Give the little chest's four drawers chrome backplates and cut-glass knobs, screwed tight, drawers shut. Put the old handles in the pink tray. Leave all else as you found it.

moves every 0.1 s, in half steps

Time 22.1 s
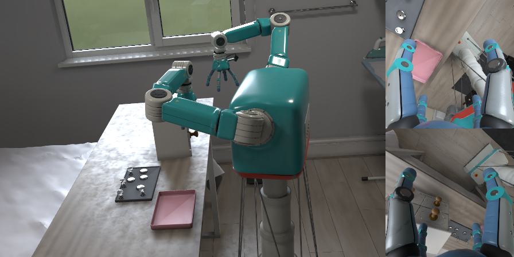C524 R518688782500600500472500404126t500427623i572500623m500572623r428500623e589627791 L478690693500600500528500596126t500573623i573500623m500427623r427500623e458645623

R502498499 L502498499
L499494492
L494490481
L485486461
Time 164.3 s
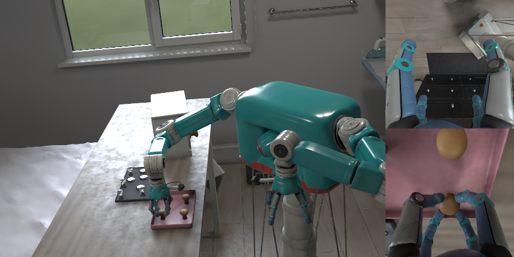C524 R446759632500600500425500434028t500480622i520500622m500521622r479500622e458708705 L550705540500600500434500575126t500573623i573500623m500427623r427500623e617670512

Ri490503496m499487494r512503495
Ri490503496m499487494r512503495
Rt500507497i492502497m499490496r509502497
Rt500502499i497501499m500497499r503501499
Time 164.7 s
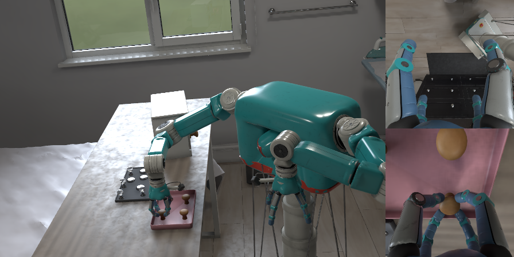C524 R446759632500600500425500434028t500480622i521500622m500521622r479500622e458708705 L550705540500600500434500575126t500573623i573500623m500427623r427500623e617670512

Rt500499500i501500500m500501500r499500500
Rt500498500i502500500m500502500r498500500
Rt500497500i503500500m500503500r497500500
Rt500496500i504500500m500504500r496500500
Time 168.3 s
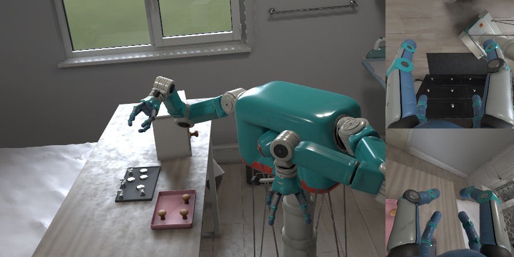C524 R433672655450535421418511556048t500470623i531500623m500531623r470500623e475707745 L551705538500600501434499576126t500573623i573500623m500427623r427500623e617670512

R535482621446518469500
R480510502514496510500 L490486533
hold
L506504481
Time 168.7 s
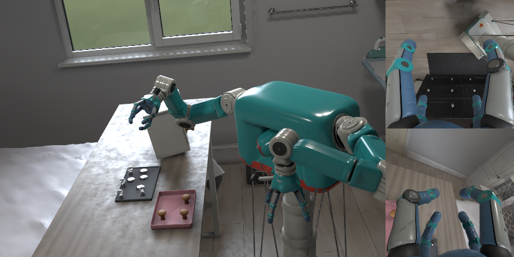C524 R432673658451535420418511556048t500469623i531500623m500531623r469500623e476708746 L550704541500600499434501575126t500573623i573500623m500427623r427500623e617670512

R506496487505498503500
hold
R496502514 L497494511
R493506504499500498500
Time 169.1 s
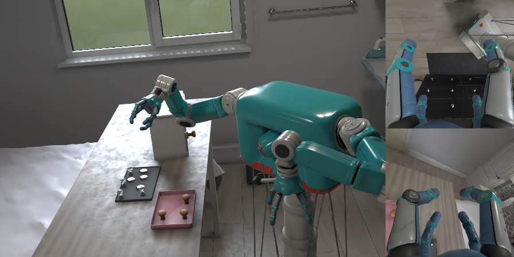C524 R433673656450536421417509556048t500469623i531500623m500531623r469500623e476707747 L551705539500600500434500575126t500573623i573500623m500427623r427500623e617670512

hold
hold
hold
R498500507500500500500
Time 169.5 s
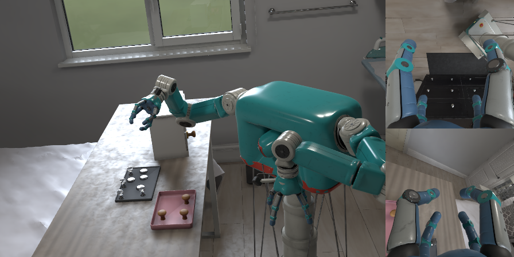C524 R433673656450536421418509556048t500469623i531500623m500531623r469500623e476707747 L551705539500600500434500575126t500573623i573500623m500427623r427500623e617670512

R501496502 L498496507
R505492496
R506488494
R507490496
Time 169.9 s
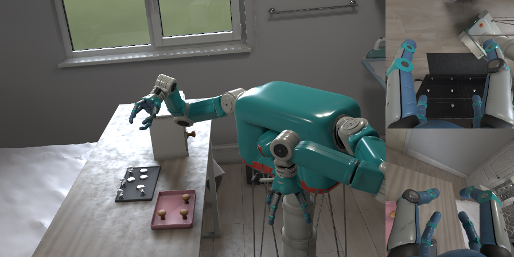C524 R433671655450536421418509556048t500469623i531500623m500531623r469500623e475705746 L550705540500600500434500575126t500573623i573500623m500427623r427500623e617670512

hold
hold
hold
R503498503
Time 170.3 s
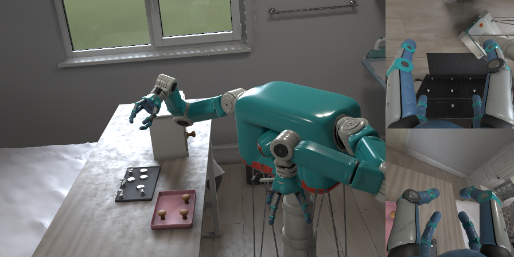C524 R433671655450536421418509556048t500469623i531500623m500531623r469500623e474705746 L550705540500600500434500575126t500573623i573500623m500427623r427500623e617670512

R505496503 L503496501
R503484503e489482491 L503486501e484500501
R503468503e488466489 L503468503e484486501
R503454503e487454487 L503454503e484474501
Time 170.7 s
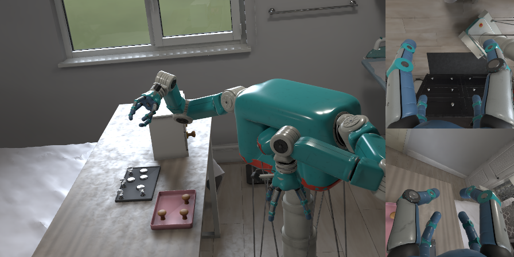C524 R433668655450536421418509556048t500469623i531500623m500531623r469500623e474702746 L550702540500600500434500575126t500573623i573500623m500427623r427500623e617668512

R505444503e485448486 L503446503e482468502
R505448503e485448486 L503448501e484466501
R503458503e488454489 L503458501e485470501
R503466503e490462489 L503466501e485476501
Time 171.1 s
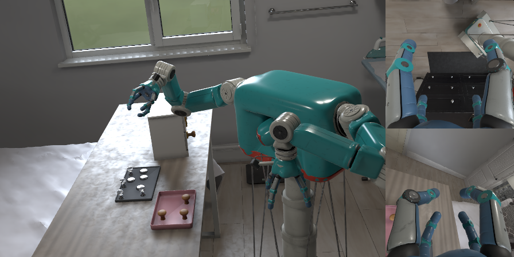C524 R433657655450536421418509556048t500469623i531500623m500531623r469500623e473692745 L550690539500600500434500575126t500573623i573500623m500427623r427500623e616659512

R503464503e490462489 L503464503e484478501
R504462501e489460487 L503462503e484476501
R505462503e492460488 L503464503e485474501
R503472503e496468489 L504472501e487478500
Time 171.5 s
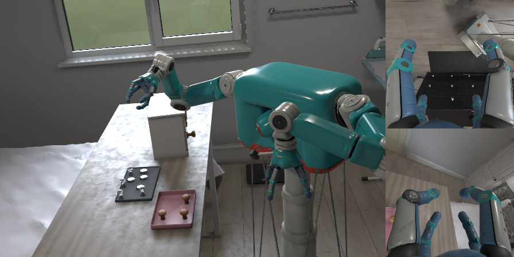C524 R434649655450536421418509556048t500469623i531500623m500531623r469500623e474685745 L550683540500600500434500575126t500573623i573500623m500427623r427500623e616652512

R503486503e494484489
hold
hold
hold
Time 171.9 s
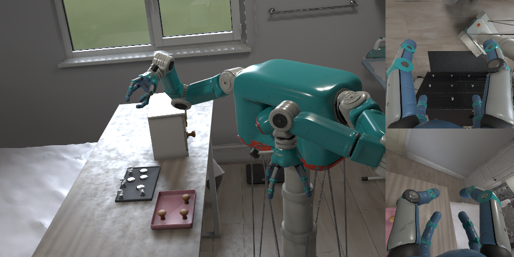C524 R433649655450536421418509556048t500469623i531500623m500531623r469500623e474684745 L550683539500600500434500575126t500573623i573500623m500427623r427500623e616650512

hold
B500500499
B500500492
B500500480
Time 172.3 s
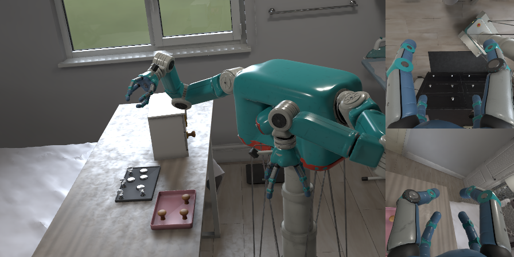C524 R433649656449536422419509557048t500469623i531500623m500531623r469500623e475684745 L549683539500600500435500576126t500573623i573500623m500427623r427500623e616650512

R504498505 L501496504 B500500465
B500498453
B500497444
R503496503 L501498502 B500494436
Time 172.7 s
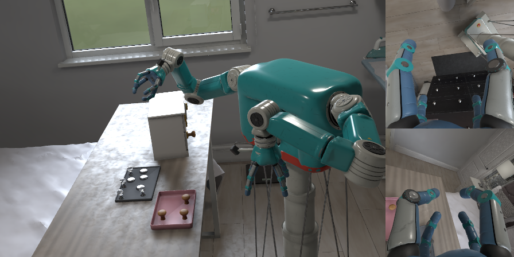C524 R438649677438536430428509569048t500469623i531500623m500531623r469500623e490684757 L535682544500600500447500585126t500573623i573500623m500427623r427500623e598650507

R505496503 B501491430
B501488428
B501484435
B500481440
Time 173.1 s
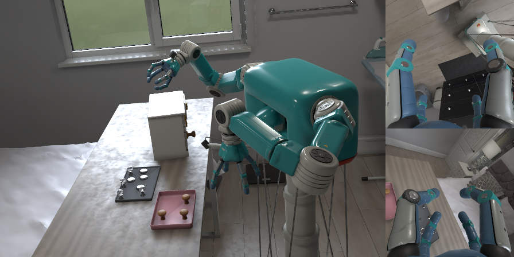C524 R448649705424536446445509583048t500469623i531500623m500531623r469500623e517684771 L512682554500600500468500595126t500573623i573500623m500427623r427500623e567650503

B499477442
R504496501 B499474449
B498472455
B498468470
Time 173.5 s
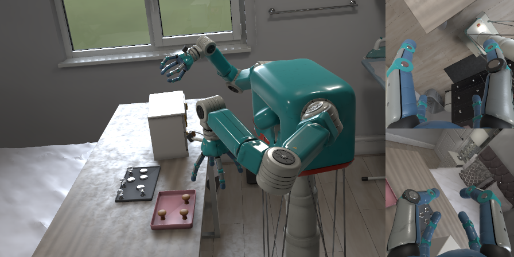C524 R459648722417535457457509590048t500469623i531500623m500531623r469500623e538684777 L501682563500600500481500598126t500573623i573500623m500427623r427500623e542651505

L492502496 B497467479
B494466486
R489502497 B486465493
R500498500 B472466491
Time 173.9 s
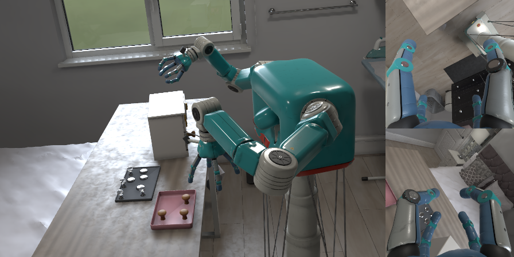C524 R456650721418537457457509590048t500469623i531500623m500531623r469500623e538683778 L499684563501600500481500598126t500573623i573500623m500427623r427500623e542651506

B457468482
L539486504 B448470477
B446471476
B452472475
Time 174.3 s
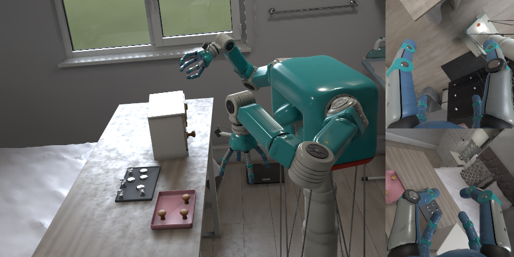C524 R482648725417535457457509590048t500469623i531500623m500531623r469500623e557684781 L525681567499600500481500598126t500573623i573500623m500427623r427500623e563650508

B464472475
B479472476
B490472482
B494471500
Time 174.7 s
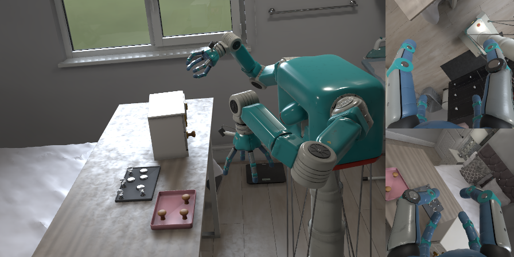C524 R487649728416536459459509591048t500469623i531500623m500531623r469500623e568684783 L526682569500600500483500599126t500573623i573500623m500427623r427500623e567650511

R503498501 B494470528
L503498495 B494471548
R505496496 B495473556
B495476562
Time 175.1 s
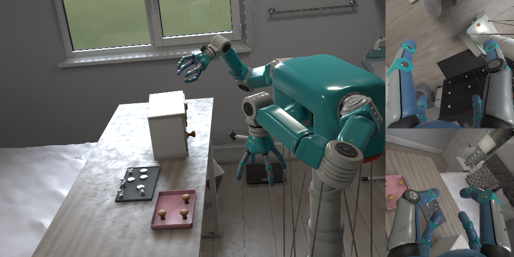C524 R477649715421536450449509586048t500469623i531500623m500531623r469500623e552684779 L535682561500600500472500596126t500573623i573500623m500427623r427500623e583650508

R502498499 L503500501 B490478574
R508496498 B484481573
B481485578
R518494511 L516492510 B477492581
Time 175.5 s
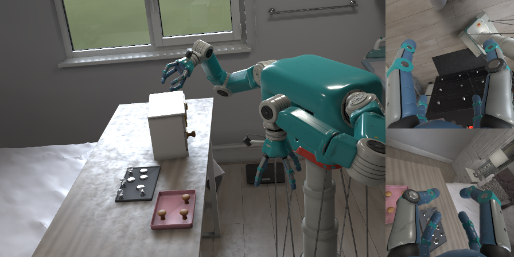C524 R462649694432536436434509575048t500469623i531500623m500531623r469500623e528684772 L548682554501600500455501589126t500573623i573500623m500427623r427500623e605650509

B480499578
B488503569
L510510472 B497506549
B502508529
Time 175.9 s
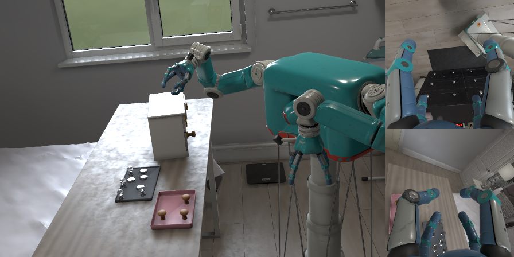C524 R465648677442536427424509564048t500469623i531500623m500531623r469500623e513682762 L570682551500600500442500582126t500573623i573500623m500427623r427500623e633650515

L489506491
R497502499 L493504498
L507500502
hold
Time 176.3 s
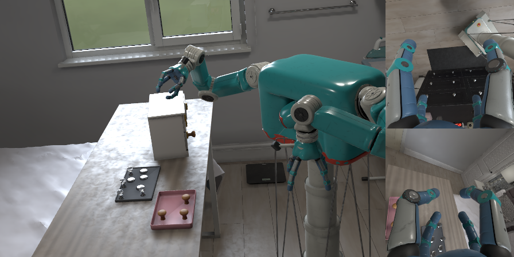C524 R461649672443537426423508563048t500469623i531500623m500531623r469500623e510682760 L567683547501600501441500581126t500573623i573500623m500427623r427500623e635650514

hold
hold
hold
hold
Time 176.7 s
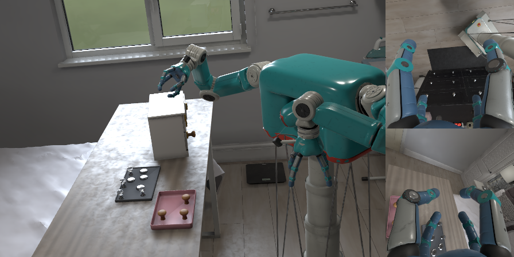C524 R462649674443536426423509563048t500469623i531500623m500531623r469500623e510682760 L568682549500600500441500581126t500573623i573500623m500427623r427500623e635650514

hold
R508502504500500500500 L508502504500500500500 B500500500
R509510510e494514489 L509506508e451518505
R508520506e492526488 L508520504e451534505
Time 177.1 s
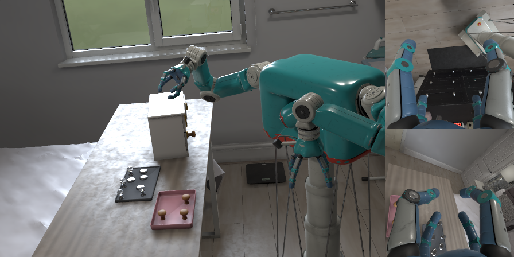C524 R462650674443536426423509564048t500469623i531500623m500531623r469500623e511684760 L568683549501600499441501581126t500573623i573500623m500427623r427500623e635651514

R506534498e489540487 L505538496e453548505
R504546492e491552486 L502552493e455556504
R505548496e494554487 L503554497e455558504
R507544502e494550487 L505548503e453554505
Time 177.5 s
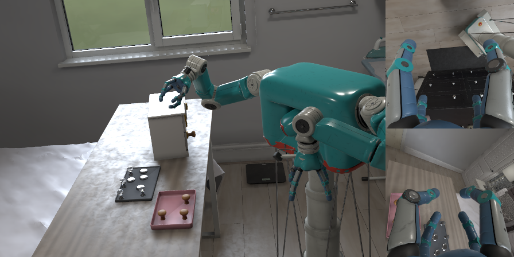C524 R462661673443537426423509563048t500469623i531500623m500531623r469500623e511693759 L568694548501600500441501581126t500573623i573500623m500427623r427500623e635660514

R508538504e492546488 L507540502e455550504
R507536502e490542489 L506538500e455548504
R506536500e490542489 L506540498e455550504
R506536498e489544487 L503540497e455552504
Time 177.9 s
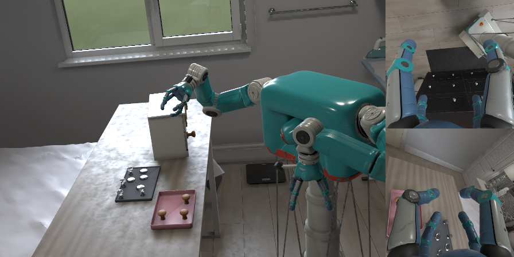C524 R462670674443536426423509563048t500469623i531500623m500531623r469500623e511702759 L568703549501600500441501581126t500573623i573500623m500427623r427500623e635669514

R504530501e487538487 L504532499e453546505
R507516502e484526488 L504520501e453536505
R507502502 L506506500
hold
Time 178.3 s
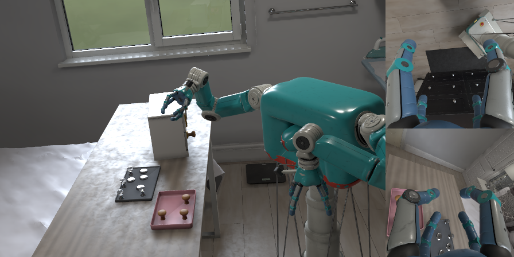C524 R462673674443536426423509564048t500469623i531500623m500531623r469500623e510707759 L568706549501600500441501581126t500573623i573500623m500427623r427500623e634675514

hold
hold
R505498503i501500500m500501500
R503496516497502497500t500498500i502500500m500502500r498500500
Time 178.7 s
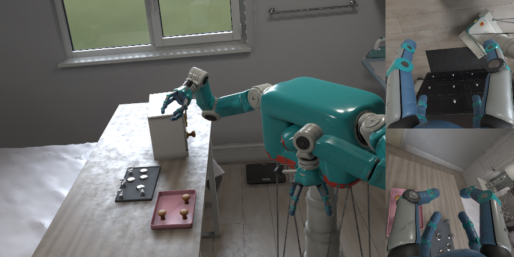C524 R462673674443536426423509564049t500469623i531500623m500531623r469500623e510707759 L568706549501600500441501581126t500573623i573500623m500427623r427500623e634675514

R499496536491506492500t500497500i504500500m500504500r497500500
R496496566484508484500t500497500i503500500
R496498592477512476500t500497500i503500500m500503500r497500500
R503502613468514473500i502500500
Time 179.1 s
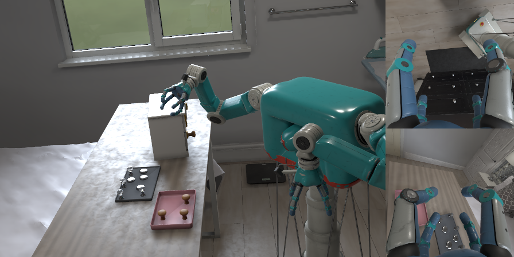C524 R460673690442535426431528567056t500465623i534500623m500535623r466500623e516713762 L568706549501600500441501581126t500573623i573500623m500427623r427500623e634675514

R511510625461516471500t500497500i503500500m500503500r497500500
R522520625457516472500
R533530622453518473500t500497500i503500500m500503500r497500500
R544540616452522476500
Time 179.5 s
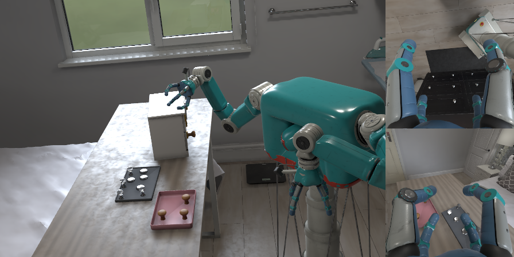C524 R464677717438522425449561560061t500463623i537500623m500537623r463500623e532727762 L568706549501600500441501581126t500573623i573500623m500427623r427500623e634675514

R553550611450524476500t500497500i503500500m500503500r497500500
R557558605448528477500t500498500e579570451
R560564600446530477500t500498500i503500500m500503500r497500500e577564439
R562572593446532477500e577556433
